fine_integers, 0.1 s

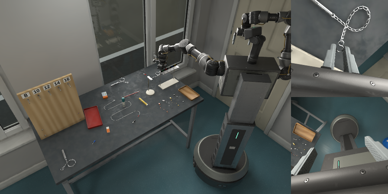R 315 30 531, 0 0 -100, 0 -100 0, 110. L 485 672 60, 2 1 -100, 91 -41 1, 18. Base. Camera -1415 546 1465, 73 12 -68, 14 -99 -2
31495,3005,53098,31411,-1,-14,11000,48470,67226,5977,-26394,-16982,-327,1809,0,0,0

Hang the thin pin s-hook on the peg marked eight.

31476,3014,53104,31415,3,-12,11000,48454,68259,10043,-26645,-16492,-499,1595,26,-1,1
